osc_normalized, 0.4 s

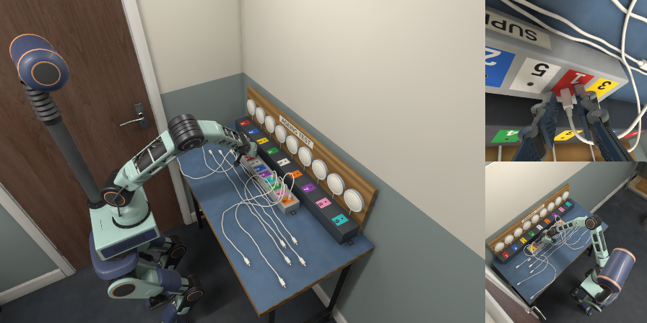R 646 138 73, 45 46 -77, -71 71 1, 24. Base. Camera 117 -855 1024, 32 67 -66, 89 -46 -4

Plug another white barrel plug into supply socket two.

[-0.164, -0.210, 0.287, -0.111, 0.032, 0.053, 0.65, 0.000, 0.000, 0.000]
